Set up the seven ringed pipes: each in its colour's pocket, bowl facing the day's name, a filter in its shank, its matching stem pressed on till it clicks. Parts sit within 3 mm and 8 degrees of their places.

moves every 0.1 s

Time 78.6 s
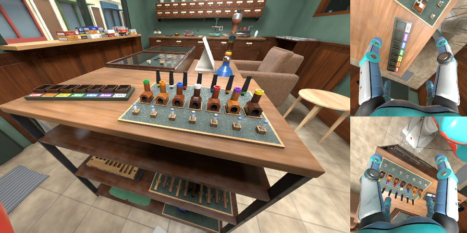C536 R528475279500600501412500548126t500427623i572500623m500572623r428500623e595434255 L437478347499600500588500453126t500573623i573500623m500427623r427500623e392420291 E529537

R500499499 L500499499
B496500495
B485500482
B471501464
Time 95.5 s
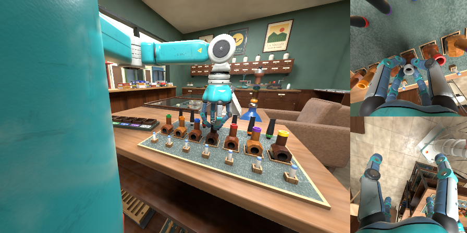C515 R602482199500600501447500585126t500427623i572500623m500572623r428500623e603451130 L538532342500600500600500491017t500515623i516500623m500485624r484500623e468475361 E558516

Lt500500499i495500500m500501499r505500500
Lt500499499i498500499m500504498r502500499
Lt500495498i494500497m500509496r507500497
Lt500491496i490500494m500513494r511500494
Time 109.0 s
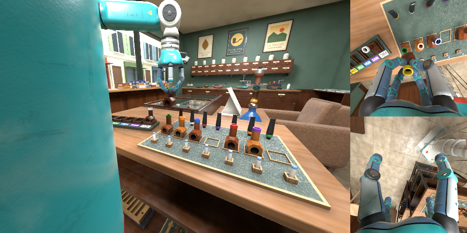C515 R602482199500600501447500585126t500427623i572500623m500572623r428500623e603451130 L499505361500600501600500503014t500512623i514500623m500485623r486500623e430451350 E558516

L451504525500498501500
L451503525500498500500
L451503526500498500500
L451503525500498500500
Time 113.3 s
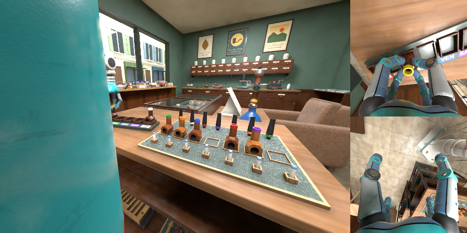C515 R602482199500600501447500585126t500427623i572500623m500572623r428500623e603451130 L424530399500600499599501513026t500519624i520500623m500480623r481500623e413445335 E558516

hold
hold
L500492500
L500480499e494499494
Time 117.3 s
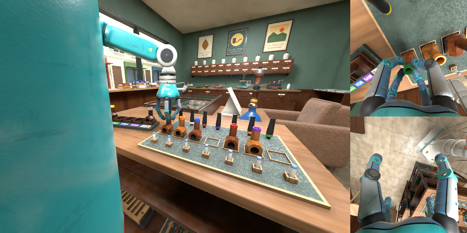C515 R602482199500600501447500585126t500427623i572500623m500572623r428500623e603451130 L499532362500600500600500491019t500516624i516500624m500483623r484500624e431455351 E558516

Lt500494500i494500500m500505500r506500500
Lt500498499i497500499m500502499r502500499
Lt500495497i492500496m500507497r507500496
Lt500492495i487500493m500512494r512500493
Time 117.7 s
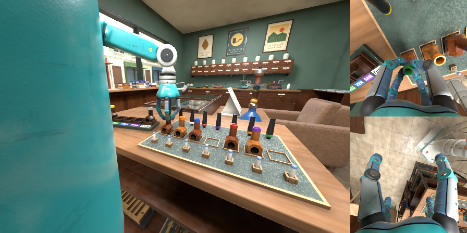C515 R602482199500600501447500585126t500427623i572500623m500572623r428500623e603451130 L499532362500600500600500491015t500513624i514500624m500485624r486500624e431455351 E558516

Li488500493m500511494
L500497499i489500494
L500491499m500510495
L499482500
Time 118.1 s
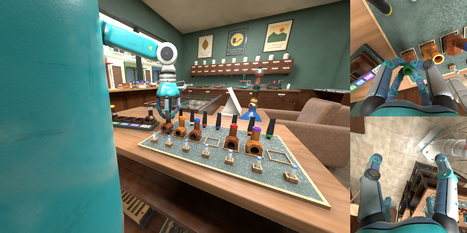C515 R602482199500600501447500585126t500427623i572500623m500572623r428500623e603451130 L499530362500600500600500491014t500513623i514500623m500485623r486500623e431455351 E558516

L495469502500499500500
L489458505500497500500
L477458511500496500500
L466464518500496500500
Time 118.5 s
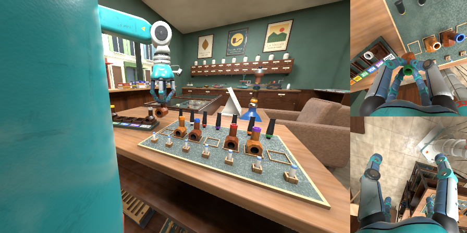C515 R602482199500600501447500585126t500427623i572500623m500572623r428500623e603451130 L492514365500600500600500495014t500513623i514500623m500485623r486500623e425449346 E558516

L457476523500496500500
L453486525500496500500e476488476
L451493526500496501500e478492478
L451495527500496500500
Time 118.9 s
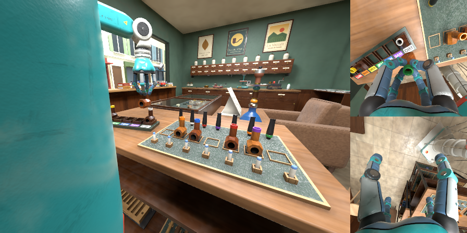C515 R602482199500600501447500585126t500427623i572500623m500572623r428500623e603451130 L472509376500600500600500501014t500513623i514500623m500485623r486500623e415444336 E558516

L450496527500496500500
L449497527500496500500
L450500527500495500500
L451504526501495501500
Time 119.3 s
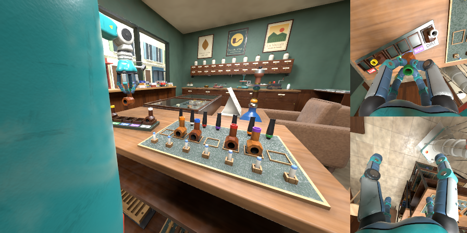C515 R602482199500600501447500585126t500427623i572500623m500572623r428500623e603451130 L451508388500600500600500508014t500513623i514500623m500485623r486500623e410441330 E558516

L456515524501496501500
L462526521500496500500
L476529513500497500500
L489525506501498500500
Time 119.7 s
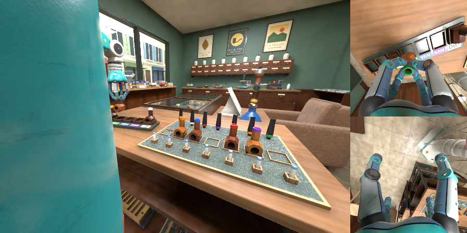C515 R602482199500600501447500585126t500427623i572500623m500572623r428500623e603451130 L437519395500600500599500513014t500513623i514500623m500485623r486500623e411442331 E558516

L497514501
L499504500
hold
hold
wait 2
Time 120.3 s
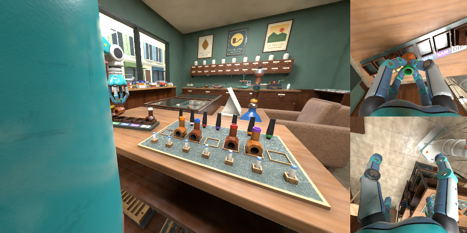C515 R602482199500600501447500585126t500427623i572500623m500572623r428500623e603451130 L437522395500600500599500513014t500513623i514500623m500485623r486500623e411443332 E558516

L501498499
hold
hold
hold
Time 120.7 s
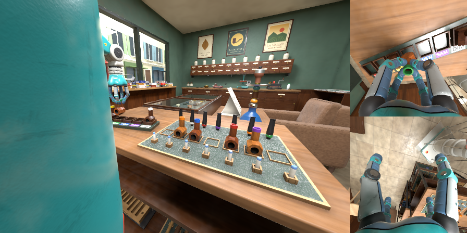C515 R602482199500600501447500585126t500427623i572500623m500572623r428500623e603451130 L437522395500600501599500513014t500513623i514500623m500485623r486500623e411443332 E558516

L500504501
L501509501499500501500
L501510501
L500508501
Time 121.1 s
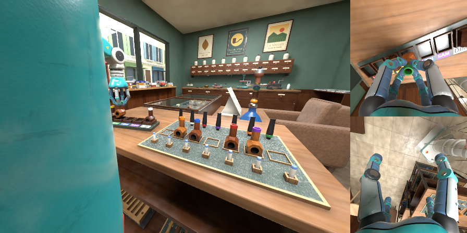C515 R602482199500600501447500585126t500427623i572500623m500572623r428500623e603451130 L437525396499600500599501513014t500513623i514500623m500485623r486500623e412444334 E558516

L499508500
L499509499
L500509499
L500507499
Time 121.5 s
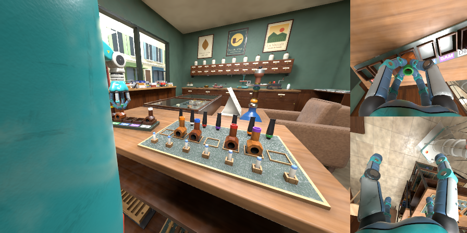C515 R602482199500600501447500585126t500427623i572500623m500572623r428500623e603451130 L437529396499600500599501513014t500513623i514500623m500485623r486500623e413444335 E558516

L500503499
hold
hold
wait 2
Lt500496498i494500497m500505498r506500497
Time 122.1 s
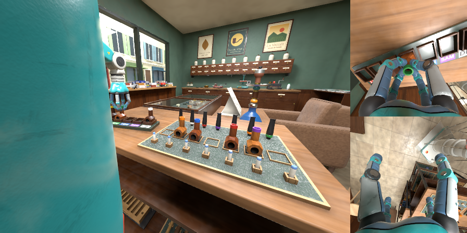C515 R602482199500600501447500585126t500427623i572500623m500572623r428500623e603451130 L437530396499600500599501513014t500513623i514500623m500485623r487500623e413445335 E558516

L499500500t500499500i499500500m500501500r501500500
Lt500502500i501500500m500499500r498500500
Lt500503500i503500500m500497500r497500500
Lt500504500i504500500m500496500r496500500
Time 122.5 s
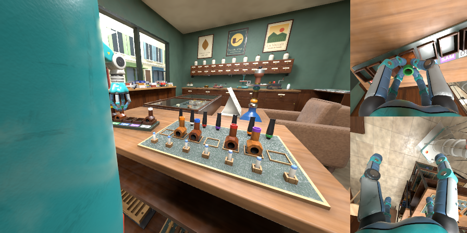C515 R602482199500600501447500585126t500427623i572500623m500572623r428500623e603451130 L437530396499600500599501513019t500515624i516500624m500483623r484500624e413445335 E558516

L500499500t500506500i506500500m500494500r495500500
Li504500500m500497500
hold
hold
hold
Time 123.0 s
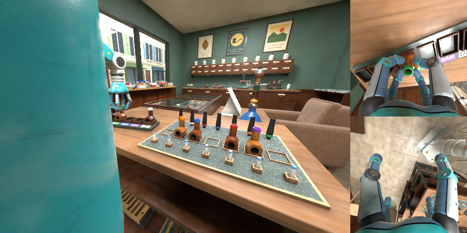C515 R602482199500600501447500585126t500427623i572500623m500572623r428500623e603451130 L437530396499600500599501513028t500521624i520500624m500480623r480500624e413445335 E558516

L500492500e496501497
L500480499
L507473495t500502500i502500500m500498500r498500500
L519473488500502500500
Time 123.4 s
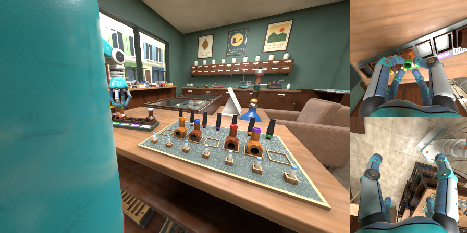C515 R602482199500600501447500585126t500427623i572500623m500572623r428500623e603451130 L439524395499600500599501513028t500521624i521500624m500479623r479500624e412444333 E558516

L533478482500503500500
L543487477500504500500
L547493474500504500500
L548496472500504500500
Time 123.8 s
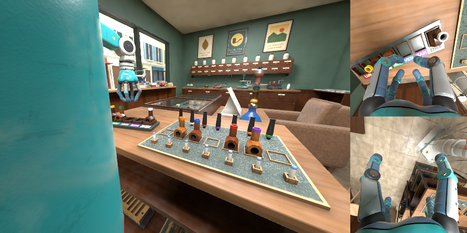C515 R602482199500600501447500585126t500427623i572500623m500572623r428500623e603451130 L456518386499600500600501508031t500523624i522500624m500478623r478500624e412442332 E558516

L548498472499504499500
L548499473499504499500
L549498473500504500500
L548498473500505500500
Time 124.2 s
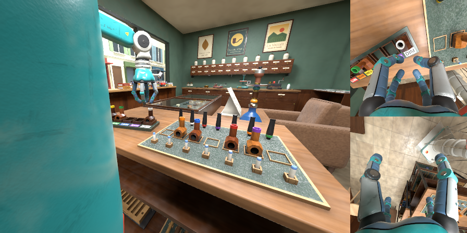C515 R602482199500600501447500585126t500427623i572500623m500572623r428500623e603451130 L477517374499600500600501502032t500523624i522500624m500478623r478500624e417445338 E558516

L549498473500505499500
L548498473500504500500
L548499473500504500500
L548500474500504500500
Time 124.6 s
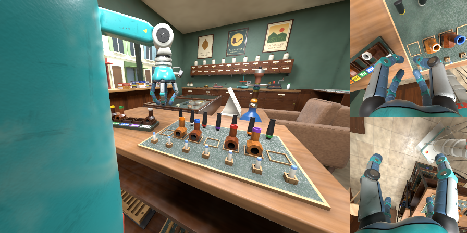C515 R602482199500600501447500585126t500427623i572500623m500572623r428500623e603451130 L498517363499600500600501495032t500523624i522500624m500478623r478500624e428451349 E558516

L541503477500504500500
L531506483e528510514
L518506489499501499500
L507502495500501499500
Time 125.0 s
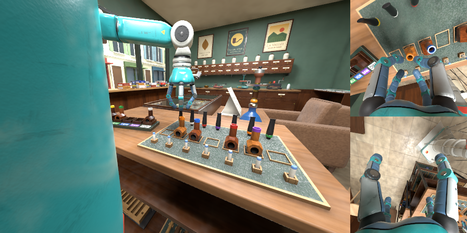C515 R602482199500600501447500585126t500427623i572500623m500572623r428500623e603451130 L512519355500600500600500491032t500523624i522500624m500478623r478500624e440456355 E558516

hold
hold
hold
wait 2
L498499500
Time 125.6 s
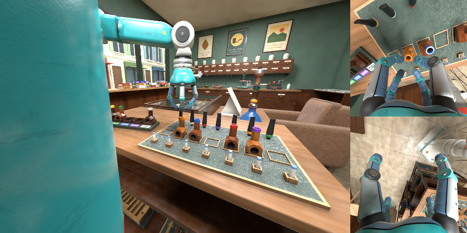C515 R602482199500600501447500585126t500427623i572500623m500572623r428500623e603451130 L512520355500600500600500491032t500523624i522500624m500478623r478500624e440456355 E558516

hold
L499499500
hold
hold
L500506500
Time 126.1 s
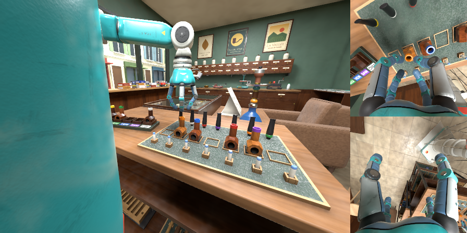C515 R602482199500600501447500585126t500427623i572500623m500572623r428500623e603451130 L512520355500600500600500491032t500523624i522500624m500478623r478500624e440456355 E558516

L500515500
L500522500
L500523500
L500519499
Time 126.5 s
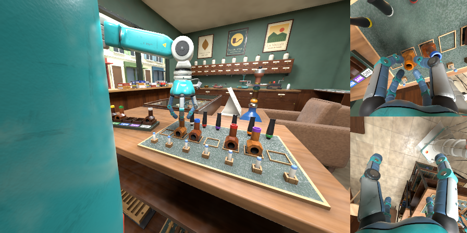C515 R602482199500600501447500585126t500427623i572500623m500572623r428500623e603451130 L512530355500600500600500491032t500523624i522500624m500478623r478500624e441459356 E558516

L499513499
L499506500
hold
hold
Lt500495500i495500500m500505500r505500500
